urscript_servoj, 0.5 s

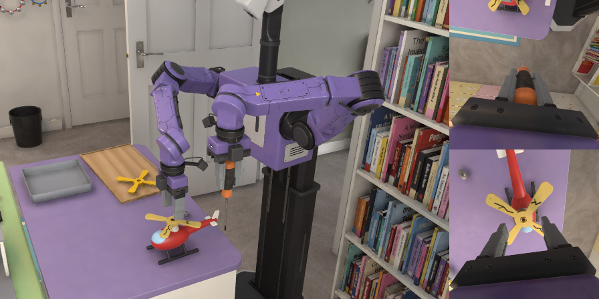R joints 112 -13 63 63 -30 -87 96, 489 131 149, 0 0 -100, 9 100 0, 64. L joints 169 47 21 106 -16 -101 138, 444 322 320, -1 0 -100, -98 17 0, 30. Torso joints 751. Base. Camera 1111 1177 939, -55 -71 -44, -81 59 4
servoj([1.9502, -0.2260, 1.0916, 1.0997, -0.5165, -1.5239, 1.6757]) # right
rq_move(80) # right
servoj([2.9567, 0.8168, 0.3669, 1.8547, -0.2794, -1.7692, 2.4021]) # left
rq_move(173) # left
set_torso([0.751])
set_base([0.000, 0.000, 0.0000])

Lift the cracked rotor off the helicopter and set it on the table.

servoj([1.8836, -0.2298, 1.0688, 1.1045, -0.5921, -1.4631, 1.6593]) # right
servoj([2.9585, 0.8154, 0.3673, 1.8533, -0.2761, -1.7722, 2.4027]) # left
rq_move(200) # left
